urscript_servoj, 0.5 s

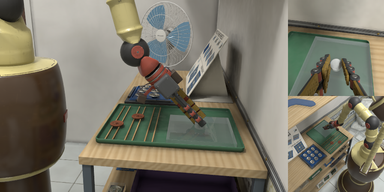R joints 22 14 55 95 -31 -29 11, 626 -166 57, 69 -1 -73, -1 -100 1, 29. Torso joints 257. Camera 394 -990 388, 8 95 -30, 100 -8 0
servoj([0.3843, 0.2482, 0.9545, 1.6573, -0.5376, -0.5046, 0.1954])
rq_move(199)
set_torso([0.257])

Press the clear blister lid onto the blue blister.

servoj([0.3495, 0.1460, 0.9184, 1.7427, -0.5404, -0.4541, 0.2361])
rq_move(223)
